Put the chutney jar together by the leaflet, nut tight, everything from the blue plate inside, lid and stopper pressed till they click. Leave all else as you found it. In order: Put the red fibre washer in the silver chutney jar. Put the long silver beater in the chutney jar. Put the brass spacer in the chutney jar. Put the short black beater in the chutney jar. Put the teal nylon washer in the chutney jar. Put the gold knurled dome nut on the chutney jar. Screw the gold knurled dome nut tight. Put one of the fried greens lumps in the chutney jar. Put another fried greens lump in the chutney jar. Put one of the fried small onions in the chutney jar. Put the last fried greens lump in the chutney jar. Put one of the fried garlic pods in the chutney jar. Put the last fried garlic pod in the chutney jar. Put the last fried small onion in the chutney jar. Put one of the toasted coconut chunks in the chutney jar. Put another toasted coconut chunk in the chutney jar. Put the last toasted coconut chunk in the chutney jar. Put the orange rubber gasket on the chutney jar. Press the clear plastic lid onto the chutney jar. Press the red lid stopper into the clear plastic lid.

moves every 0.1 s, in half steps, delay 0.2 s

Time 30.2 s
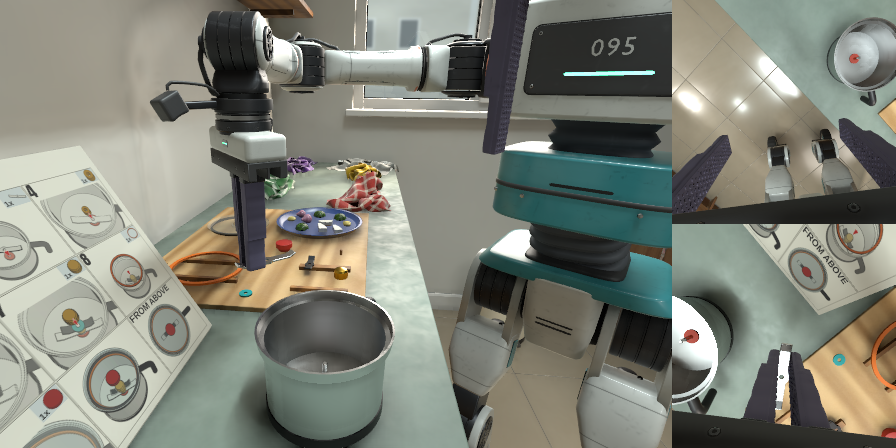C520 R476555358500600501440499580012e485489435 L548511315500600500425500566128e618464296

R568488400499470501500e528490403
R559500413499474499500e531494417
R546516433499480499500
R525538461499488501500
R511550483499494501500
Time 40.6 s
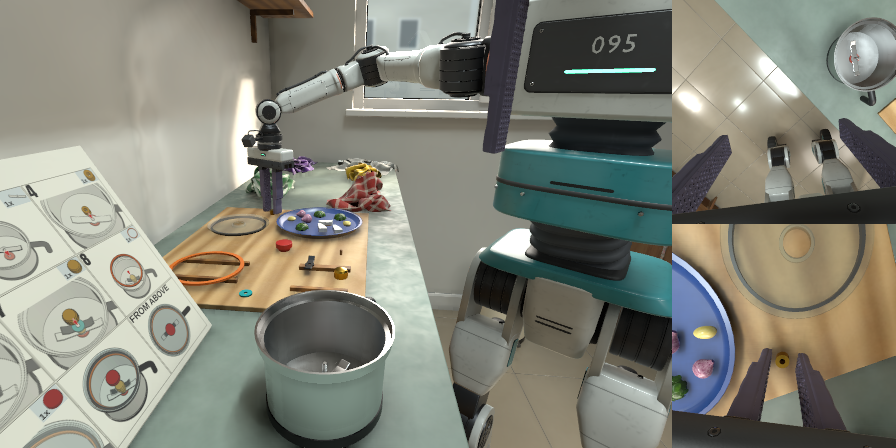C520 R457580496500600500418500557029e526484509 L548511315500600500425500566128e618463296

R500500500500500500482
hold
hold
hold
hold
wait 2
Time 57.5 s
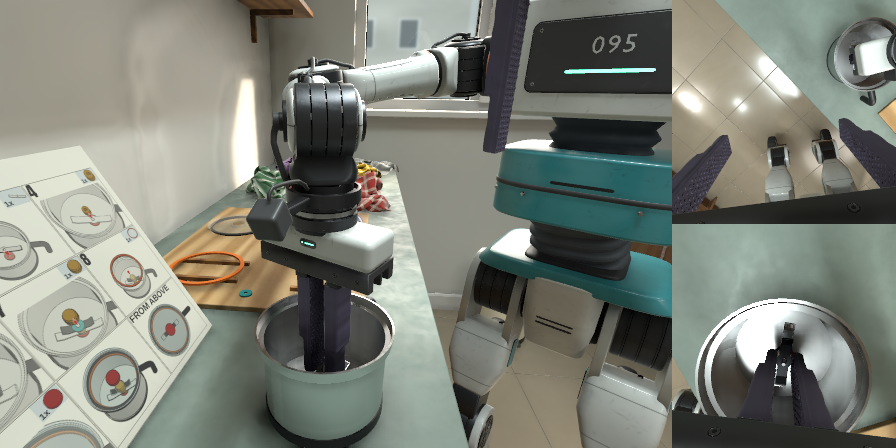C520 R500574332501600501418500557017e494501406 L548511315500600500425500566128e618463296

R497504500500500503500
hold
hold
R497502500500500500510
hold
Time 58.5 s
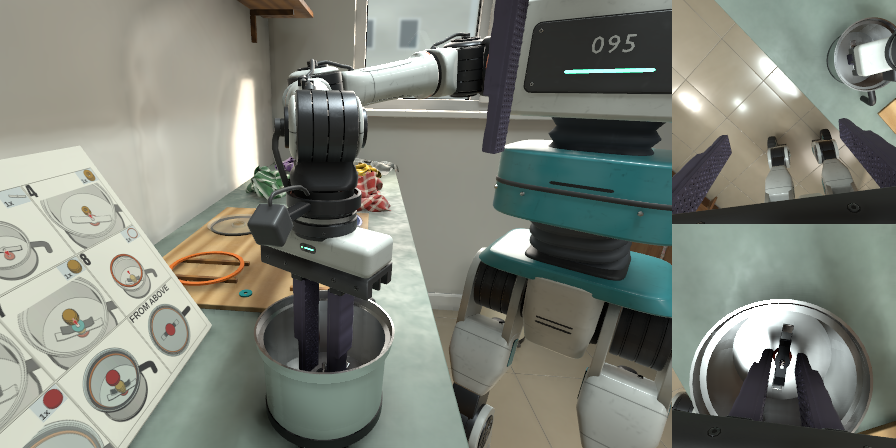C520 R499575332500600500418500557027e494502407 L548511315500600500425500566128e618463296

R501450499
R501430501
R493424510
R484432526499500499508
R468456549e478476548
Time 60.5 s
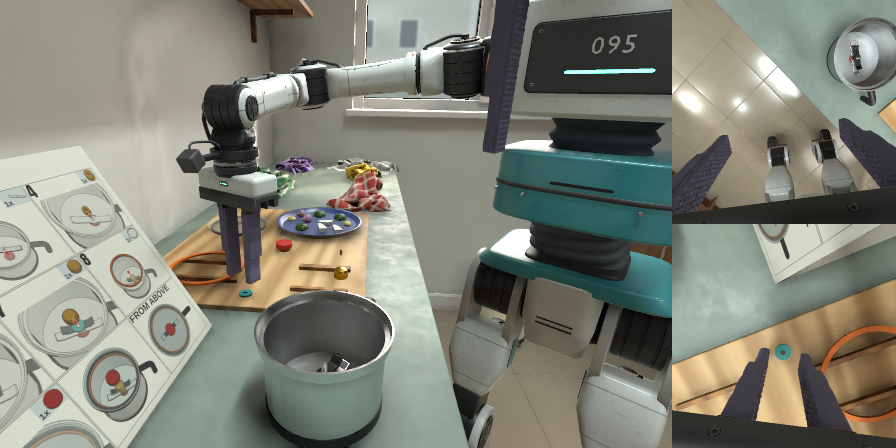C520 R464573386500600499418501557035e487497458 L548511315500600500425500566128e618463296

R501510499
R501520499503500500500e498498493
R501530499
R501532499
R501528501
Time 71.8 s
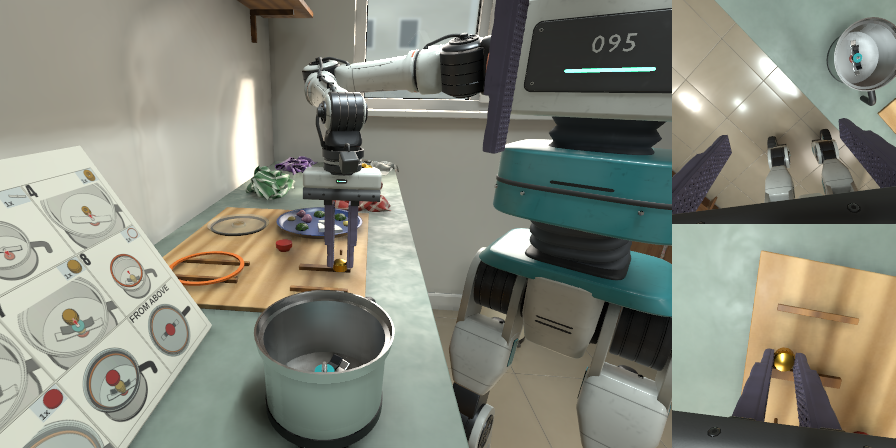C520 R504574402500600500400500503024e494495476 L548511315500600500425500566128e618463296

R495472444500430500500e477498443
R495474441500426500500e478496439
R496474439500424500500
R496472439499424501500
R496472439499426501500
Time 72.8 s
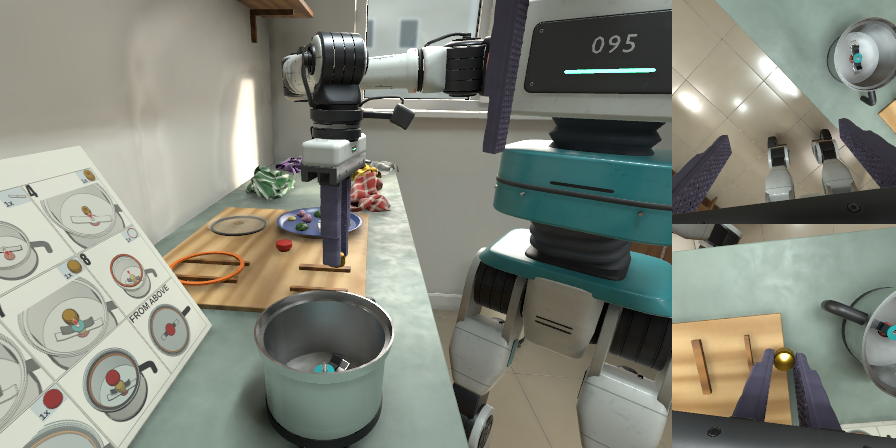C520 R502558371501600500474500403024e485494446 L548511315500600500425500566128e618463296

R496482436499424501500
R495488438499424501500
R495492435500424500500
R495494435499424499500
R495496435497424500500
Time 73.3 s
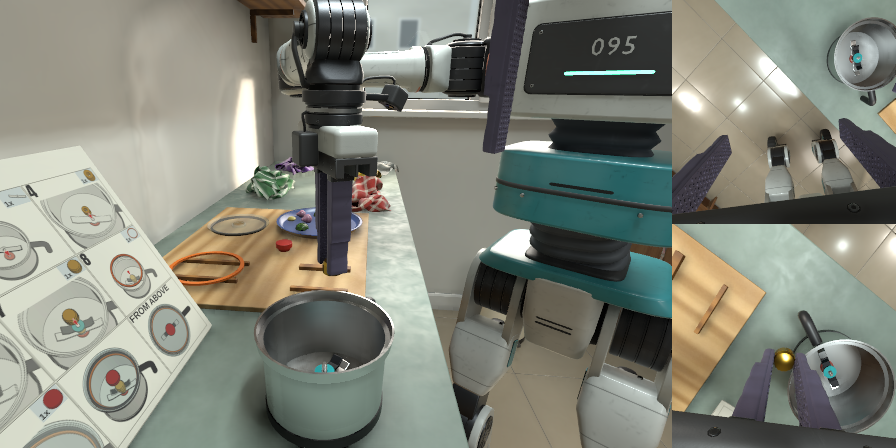C520 R501553354500600500545500411024e486491429 L548511315500600500425500566128e618463296

R495498435499426501500
R495500438499430501500e519494444
R495508444499436501500e519496453
R496526461497454500500e514506464
R498544479497474500500
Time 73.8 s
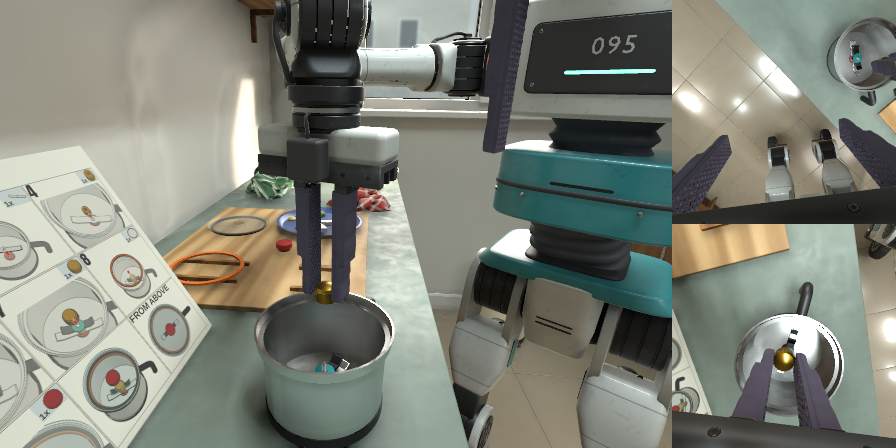C520 R500552336500600501592500460024e490491412 L548511315500600500425500566128e618463296

R498552493499490501500
R500552497
R500544500500500500500
R500528500
R500512500
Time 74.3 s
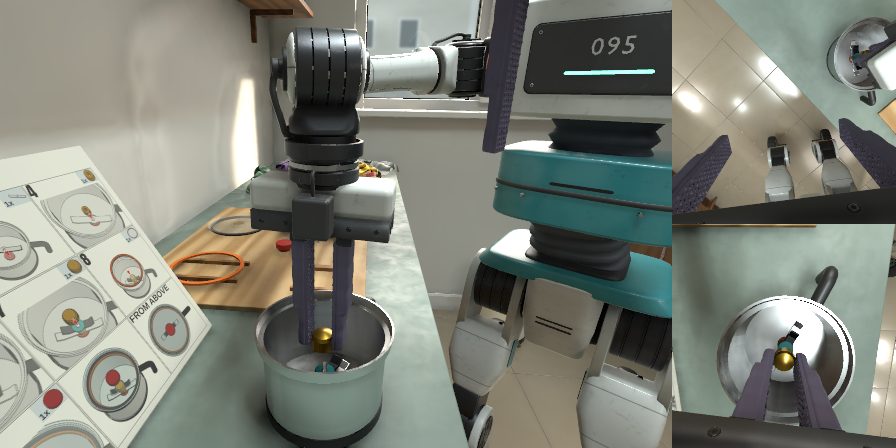C520 R499564332500600500597500477024e493495407 L548511315500600500425500566128e618463296

hold
hold
hold
R501502501
R501504501
R501506501
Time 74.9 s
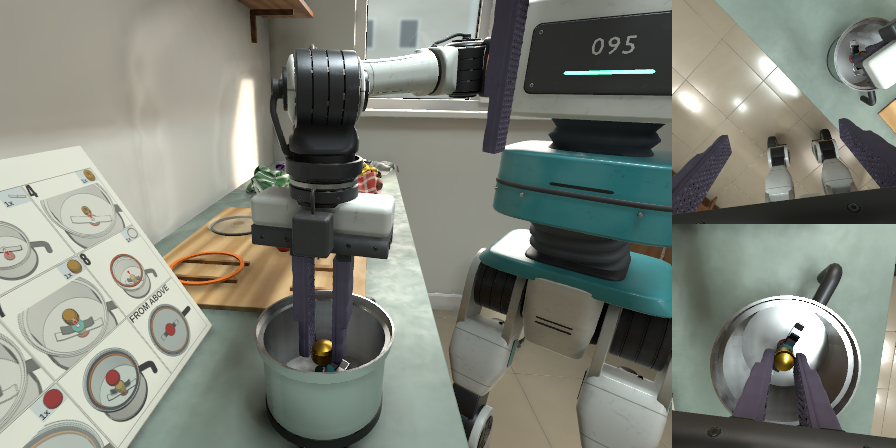C520 R499567332500600500597500477024e493497407 L548511315500600500425500566128e618463296

R501506501
R501506501
R500504500
R500506500
R500506500
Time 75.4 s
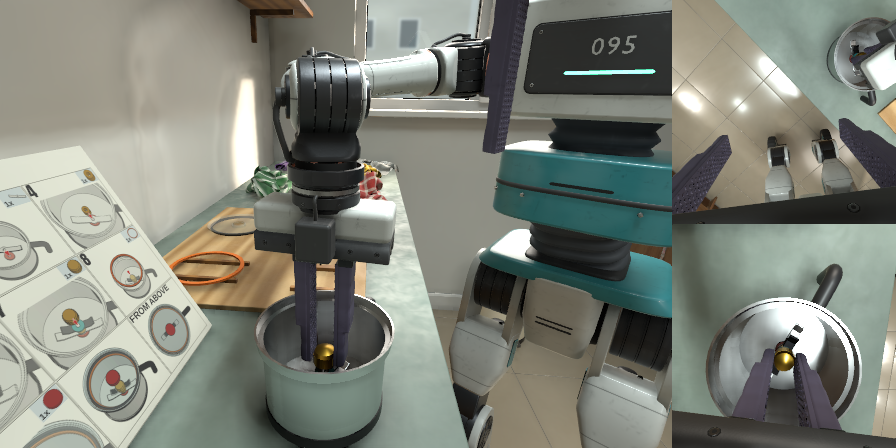C520 R500569332500600500597500477024e493498407 L548511315500600500425500566128e618463296

R500508503
R500508503
R500506503
hold
hold
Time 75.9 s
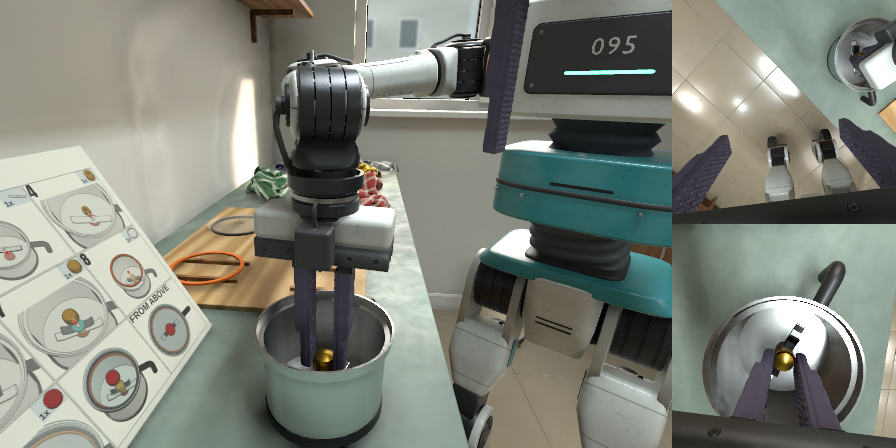C520 R500570332500600500597500477024e493499407 L548511315500600500425500566128e618463296

R500502503501544499500
R500502503501588499500e501500496
R501502501500604500500
R501502501500604500500
R501502501501604499500
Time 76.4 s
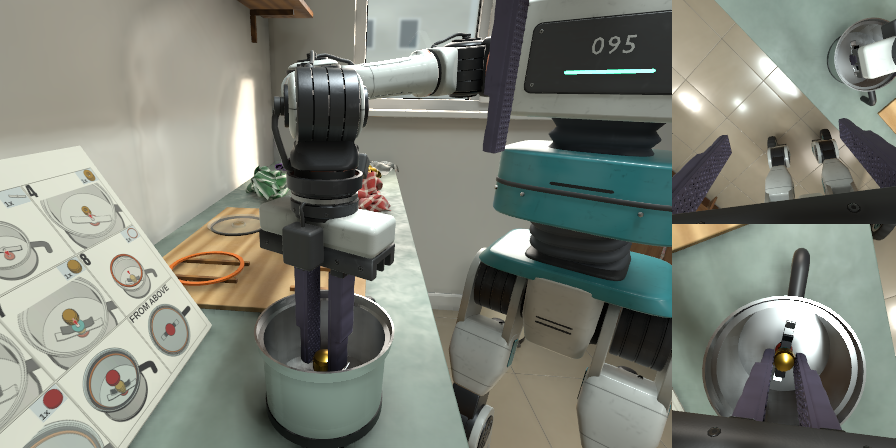C520 R500570332500600500579500439024e493499407 L548511315500600500425500566128e618463296

R501502501501604499500
R501502501500604500500e500502500
R503502500500606500500
R503502500500606500500
R501502499500604500500
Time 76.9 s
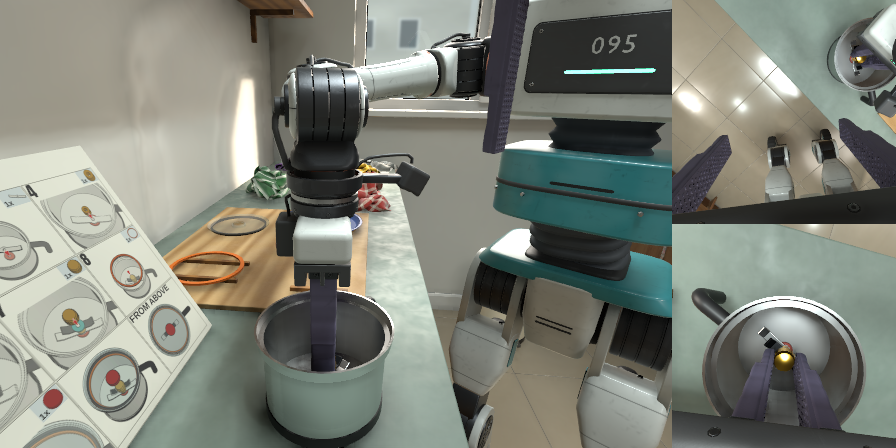C520 R499571332500600500491500400024e493500407 L548511315500600500425500566128e618463296

R501502499500604500500e501502499
R501502499500604500500
R501504499500604500500
R501504499500606500500
R500504497499606499500
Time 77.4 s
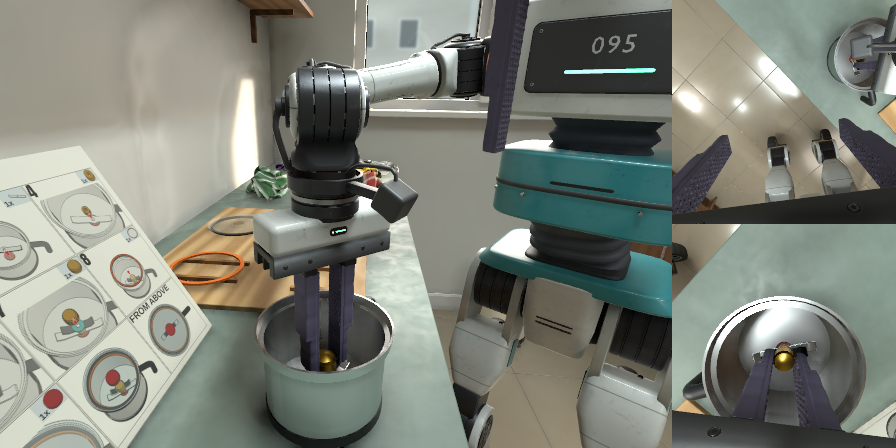C520 R500571332500600500411500454024e494502407 L548511315500600500425500566128e618463296

R500504497500604500500e501506501
R500504497500604500500
R500504497499604501500
R500504497499606501500
R499504499500606500500e501506501
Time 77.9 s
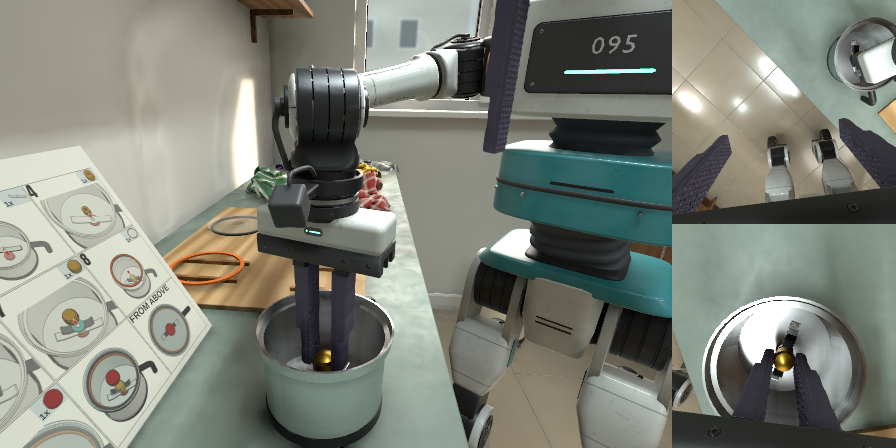C520 R500571332500600501413500550024e494504407 L548511315500600500425500566128e618463296

R499504499500604500500
R499504499499604501500
R499504499499606501500
R499504499500606500500
R497504500500604500500e503508500
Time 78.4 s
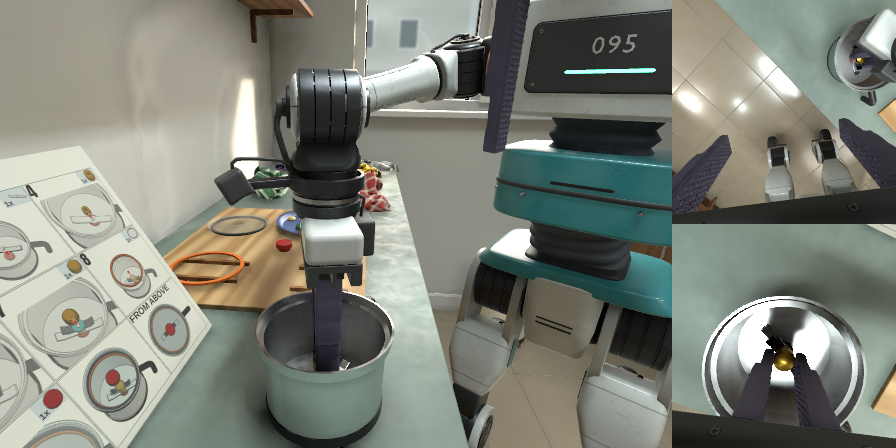C520 R500571332500600500496500600024e495507407 L548511315500600500425500566128e618463296

R497504500500604500500
R497504500500606500500
R499504501500598500510
R499504501500560500508
hold
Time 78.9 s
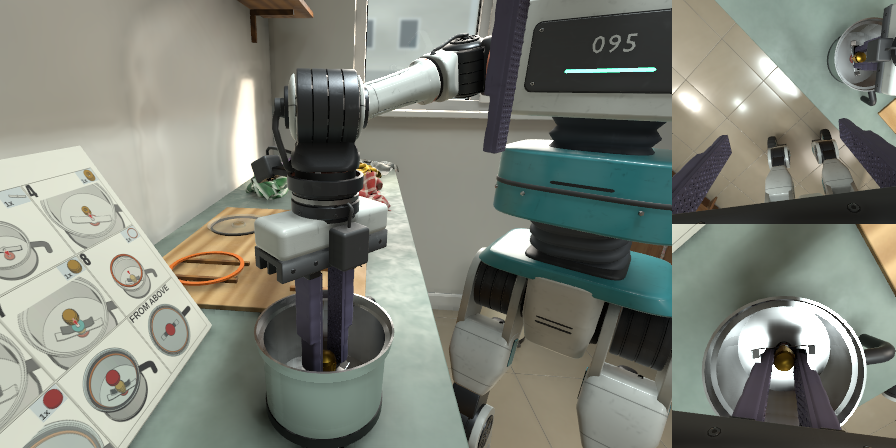C520 R500571332500600500582500558024e496510407 L548511315500600500425500566128e618463296

hold
R499502501500500500500
hold
hold
hold
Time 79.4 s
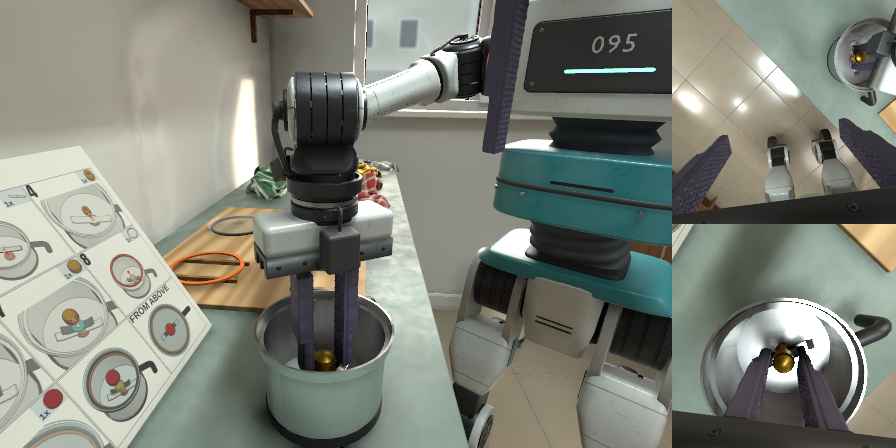C520 R500571332501600500591499542032e496511407 L548511315500600500425500566128e618463296

R499500499500454500500e496488499
R499500499500408500500
R500500500500392500500
R501498499500390500500
R501500499500390500500e496484499
R500500500500390500500
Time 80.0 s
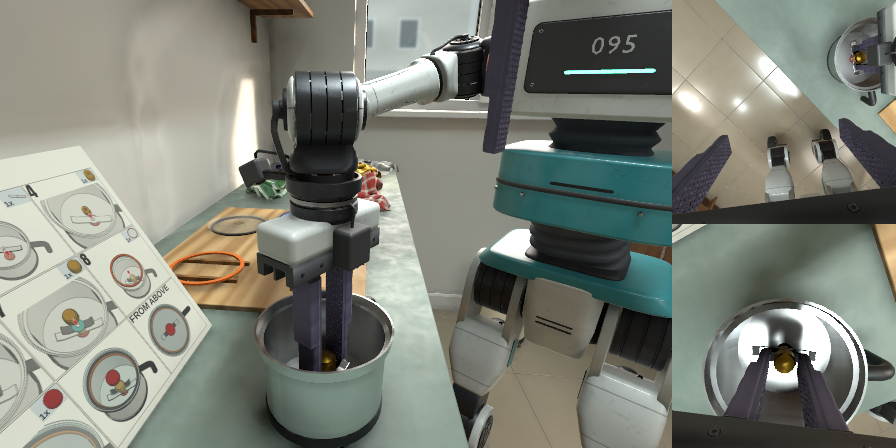C520 R499571332500600500555500584032e495509407 L548511315500600500425500566128e618463296

R500498500500390500500
R500500500500392500500
R500500500500392500500
R500500500500390500500e497486500
R500498500500390500500
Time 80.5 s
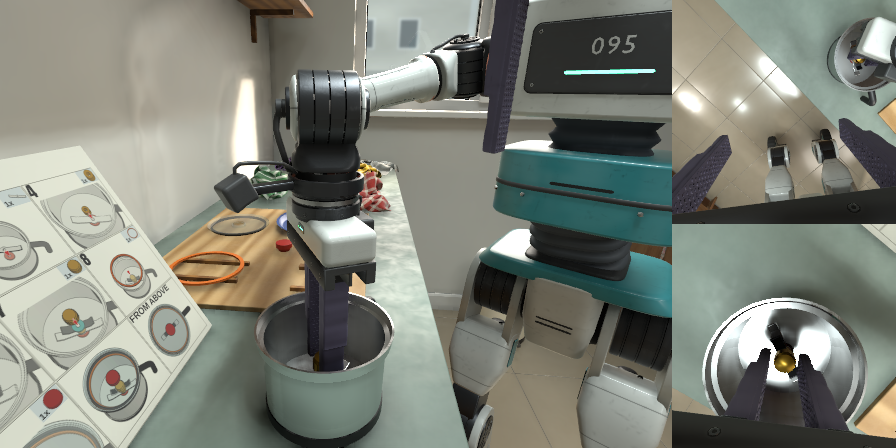C520 R500571332500600500455500589032e495506407 L548511315500600500425500566128e618463296

R500500500500392500500
R500502500500392500500
R499500499500390500500
R499498501500390500500e497486497
R500498500500390500500
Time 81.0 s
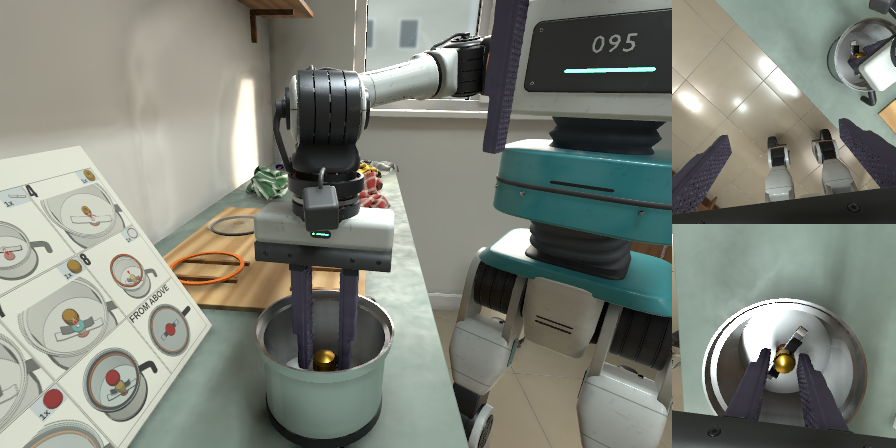C520 R500571332500600500400500506032e494504407 L548511315500600500425500566128e618463296

R499500499500392500500
R500500500500392500500
R500498500500390500500
R500498500500390500500e499490499
R500500500500390500500
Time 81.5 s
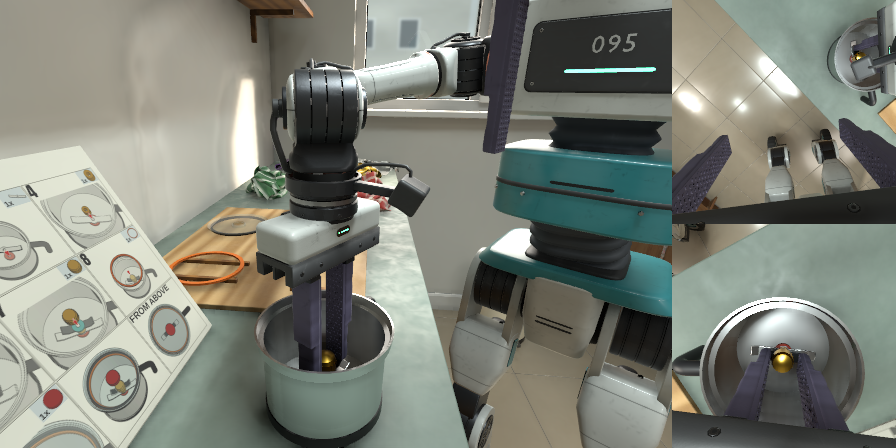C520 R500571332501600500445500416032e494502407 L548511315500600500425500566128e618463296

R500500500500392500500
R500500500500392500500
R500500500500390500500e499488499
R501500499499390499500
R499498499499398499500
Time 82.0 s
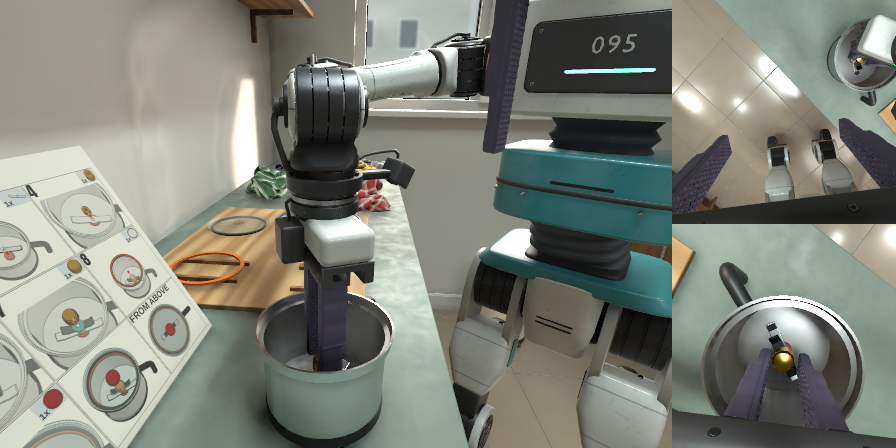C520 R500571332500600501545500411032e494500406 L548511315500600500425500566128e618463296

R500500500500438500500
R500500500500480500500
hold
R500500500500500500468
hold
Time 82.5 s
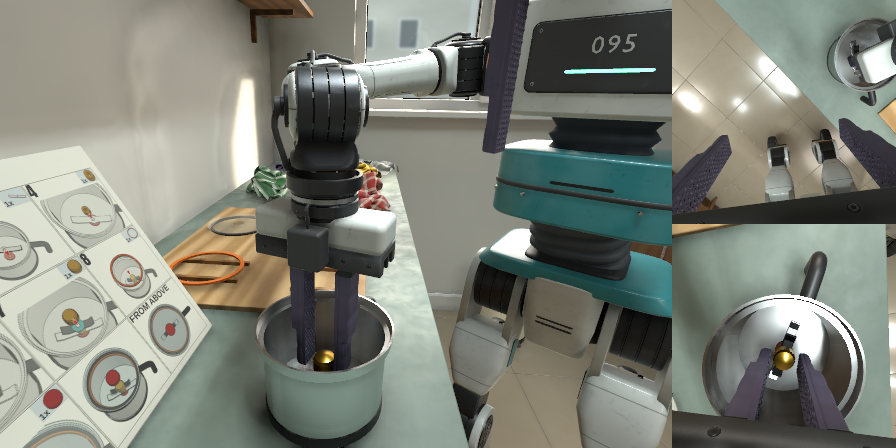C520 R500570332500600500592500461032e493499406 L548511315500600500425500566128e618463296

hold
hold
hold
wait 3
R500502500500546500500
R500502500500594500500
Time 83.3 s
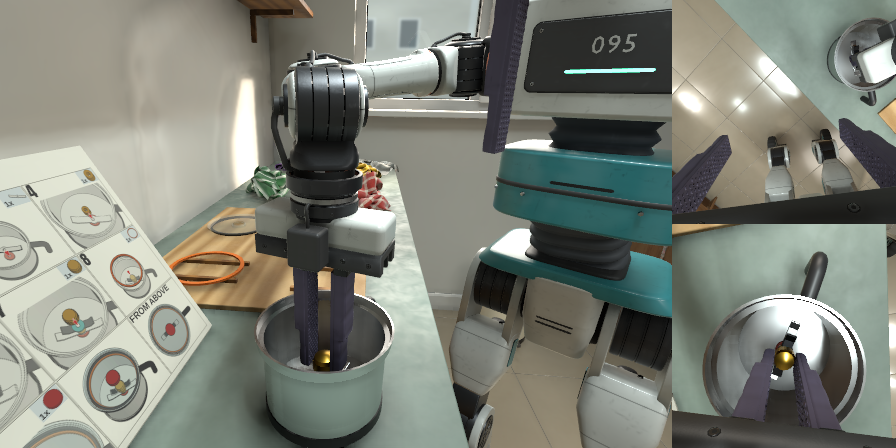C520 R500570332500600500592500461024e493499406 L548511315500600500425500566128e618463296

R500502500500608500500e500500500
R501502499500608500500
R501502499500610500500
R501502499500610500500
R503502497500610500500
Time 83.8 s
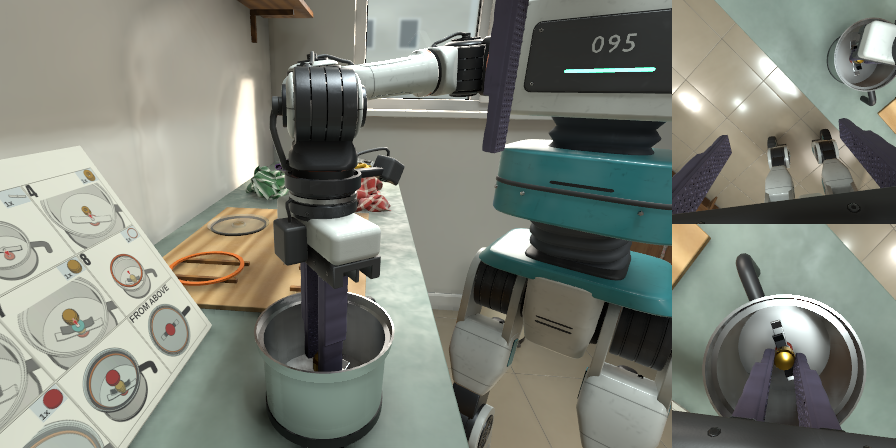C520 R499570332500600500539500408024e493499407 L548511315500600500425500566128e618463296

R503502497500610500500e501502496
R503502497500608500500
R501502496500608500500
R503502494500610500500
R501502496500610500500
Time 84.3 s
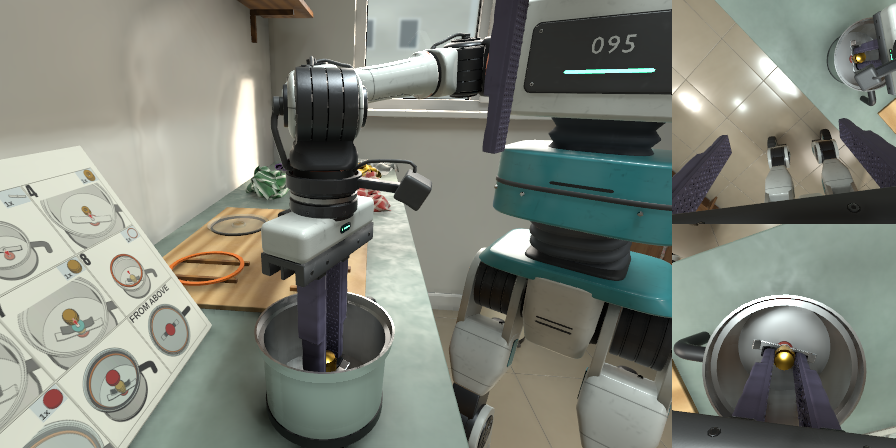C520 R499570332500600500440500420024e493501407 L548511315500600500425500566128e618463296

R500502494497610500500e501504496
R498502496499610501500
R498502496499610501500
R498502496499610501500
R497502497499610501500e501506499
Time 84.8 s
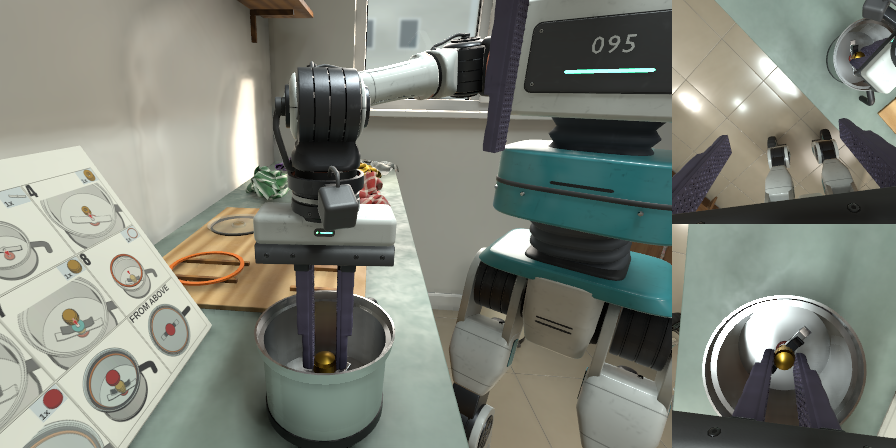C520 R500570332500600501401500512024e494503407 L548511315500600500425500566128e618463296

R496502496499610501500
R496502496499608501500
R494502497500608503500
R496502499500610503500e501506501
R496502499500610503500
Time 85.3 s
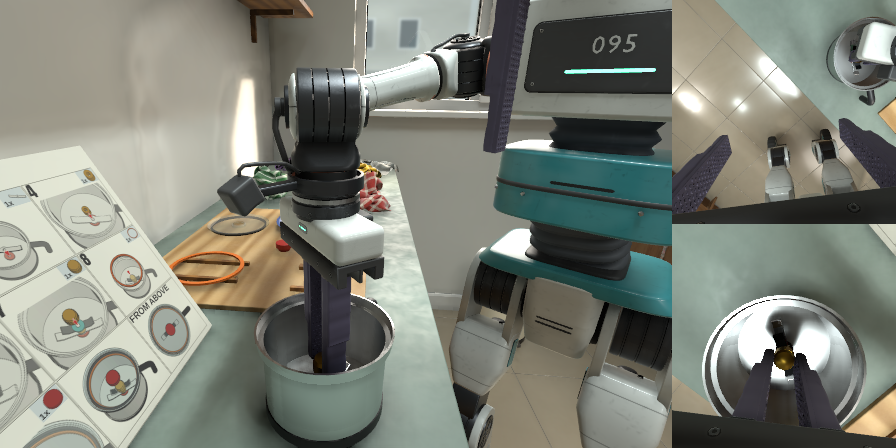C520 R500571332501600500460500592024e495506407 L548511315500600500425500566128e618463296

R494502500500610500500
R496502502500610500500
R496502502501610501500e503508500
R496502502501602501510
R497502503501564501508
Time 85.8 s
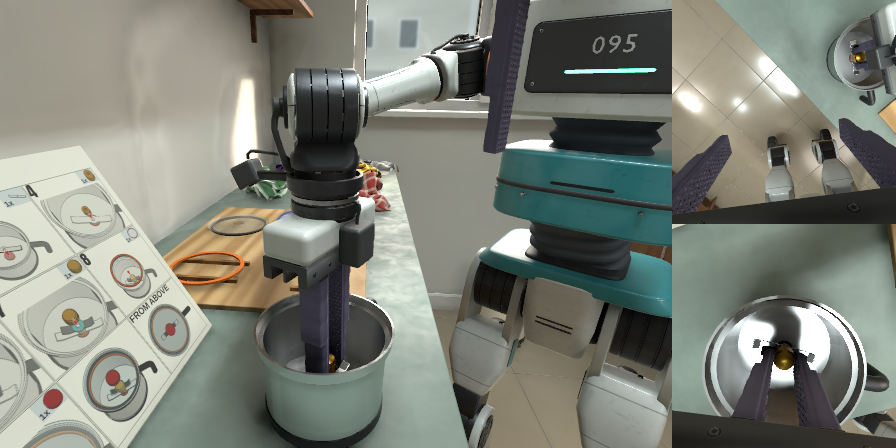C520 R500571331501600500559500580024e496509406 L548511315500600500425500566128e618463296

R497502503501524501500
R499500501
hold
hold
hold
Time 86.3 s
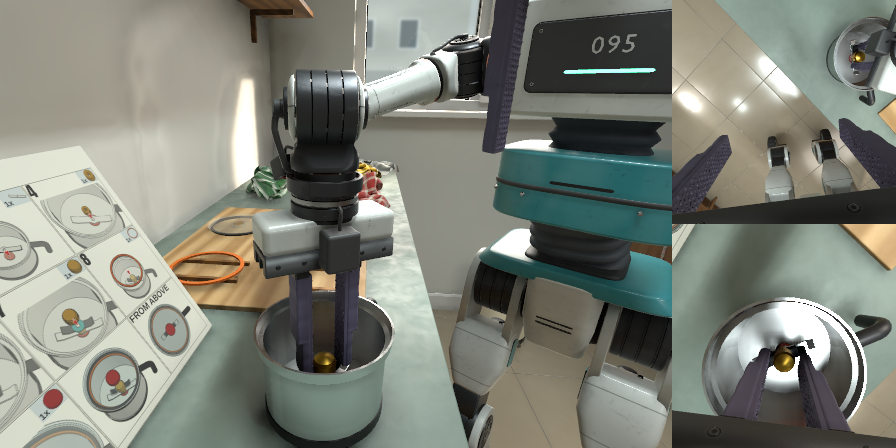C520 R500571332500600500591500542034e496510406 L548511315500600500425500566128e618463296

hold
hold
R500500500500452500500
R500500500500406500500
R500500500500392500500e494484500
R499500499500392500500
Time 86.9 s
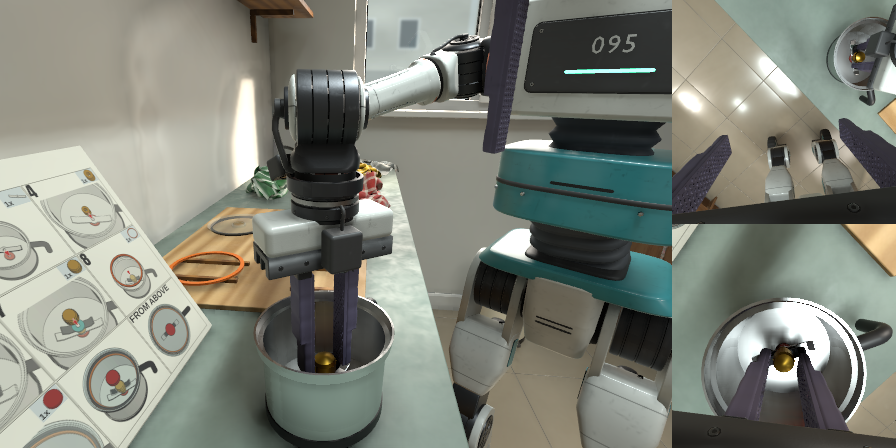C520 R500571332500600500584500555032e496510406 L548511315500600500425500566128e618463296

R500500500500390500500
R500500500501390499500
R500498500501392499500
R501500499499392499500e496486502
R500500500500390500500
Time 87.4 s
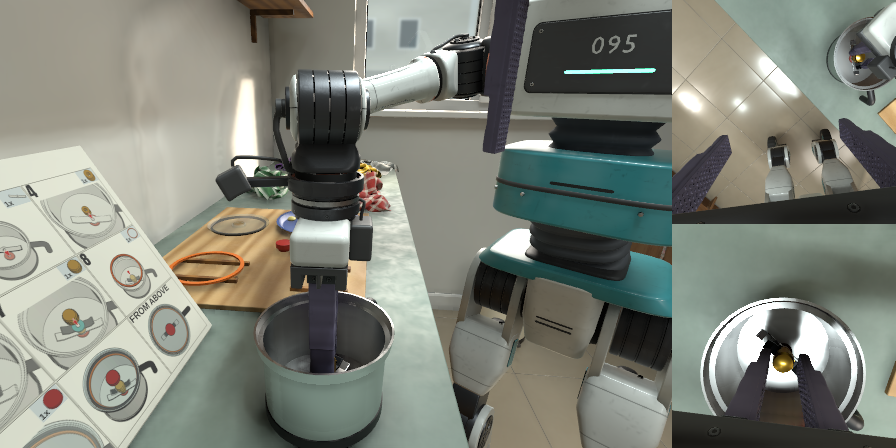C520 R499571332500600500495500600032e495507407 L548511315500600500425500566128e618463296

R500500500500390500500
R500500500500390500500
R500500500500392500500
R500500500500392500500e497488500
R500500500500390500500
